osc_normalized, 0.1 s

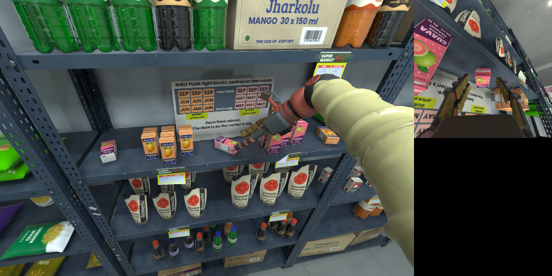R 540 -44 67, 47 46 -75, -74 67 -5, 68. Base. Head -10 32. Camera 62 175 397, 83 -15 -53, -17 -98 0

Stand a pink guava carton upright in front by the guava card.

[0.007, 0.005, -0.011, 0.021, 0.004, -0.021, -0.04, 0.000, 0.000, 0.000, 0.000, 0.000]
